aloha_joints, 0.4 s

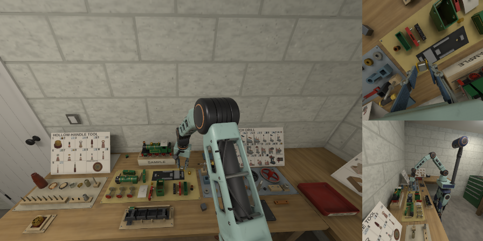R joints -8 40 5 96 -5 39 32, 569 108 115, 8 1 -100, 28 96 4, 36. Torso joints 452. Base. Camera 11 132 759, 88 -3 -48, -3 -100 0
[-0.137, 0.705, 0.085, 1.673, -0.096, 0.683, 0.560, 0.26, 0.452, 0.000, 0.000, 0.000]

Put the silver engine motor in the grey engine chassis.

[-0.276, 0.557, 0.112, 1.925, -0.112, 0.598, 0.634, 0.18, 0.452, 0.000, 0.000, 0.000]
